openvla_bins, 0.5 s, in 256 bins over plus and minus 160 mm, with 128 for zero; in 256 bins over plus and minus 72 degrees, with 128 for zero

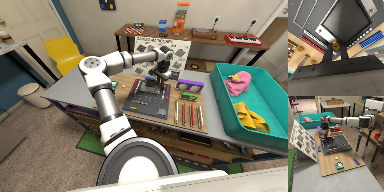R 114 -84 687, 0 63 77, -67 -57 47, 22. Base. Camera 1370, 0 -63 -77

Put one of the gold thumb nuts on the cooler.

127 129 129 128 177 187 40 128 128 128
